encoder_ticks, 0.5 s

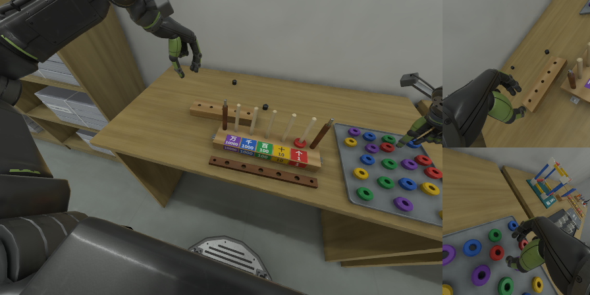R joints 90 58 -84 88 51 -93 83, 560 -437 859, 1 -3 -100, 55 -84 3, 41, tips 15 19 124, 24 75 125, 7 75 125, -10 40 66, -21 39 59. L joints 114 59 -89 98 95 -72 17, 516 252 1002, 2 -1 -100, -91 42 -3, 32, tips 15 -23 124, 24 -70 125, 6 -71 126, -10 -40 66, -21 -40 59. Torso joints 261. Base. Camera 94 22 1224, 60 18 -78, 29 -96 0
3076,2711,1088,3048,2633,993,2994,41,15,19,124,24,75,125,7,75,125,-10,40,66,-21,39,59,3342,2721,1040,3166,3126,1224,2243,32,15,-23,124,24,-70,125,6,-71,126,-10,-40,66,-21,-40,59,261,0,0,2048

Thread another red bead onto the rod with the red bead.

3061,2610,1095,2962,2617,851,3183,41,15,19,124,24,75,125,6,75,126,-10,41,66,-21,39,59,3341,2722,1040,3166,3126,1224,2243,32,15,-23,124,24,-71,125,6,-71,126,-10,-40,66,-21,-40,59,261,0,0,2048
